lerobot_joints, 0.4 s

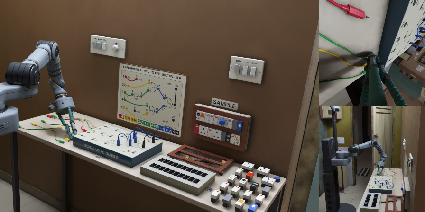R joints 8 -36 70 83 -50 73 -11, 525 -3 20, -21 -60 -77, 69 -65 32, 16. Torso joints 773. Base. Camera -688 -1132 682, 84 46 -28, 49 -87 7
{"j1.pos": 8.4, "j2.pos": -36.5, "j3.pos": 69.6, "j4.pos": 82.6, "j5.pos": -49.7, "j6.pos": 73.4, "j7.pos": -11.4, "grip.pos": 12, "t1.pos": 772.9, "forward.pos": 0.0, "left.pos": 0.0, "turn_left.pos": 0.0}

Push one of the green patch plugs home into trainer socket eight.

{"j1.pos": 8.5, "j2.pos": -36.5, "j3.pos": 69.2, "j4.pos": 82.9, "j5.pos": -49.6, "j6.pos": 73.4, "j7.pos": -11.5, "grip.pos": 0, "t1.pos": 772.9, "forward.pos": 0.0, "left.pos": 0.0, "turn_left.pos": 0.0}
